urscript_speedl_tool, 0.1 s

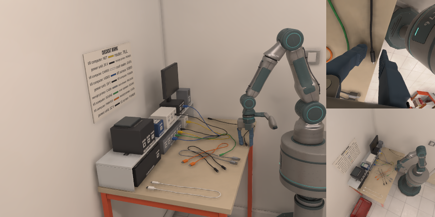R 428 764 1580, 5 100 -2, 93 -5 -37, 35. Base. Camera 1594, -2 31 95, 100 8 0

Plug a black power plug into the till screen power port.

speedl(in_tool([0.002, -0.007, -0.002, 0.00, 0.00, 0.00]), a=5)
rq_move(152)
set_base([0.000, 0.000, 0.00])
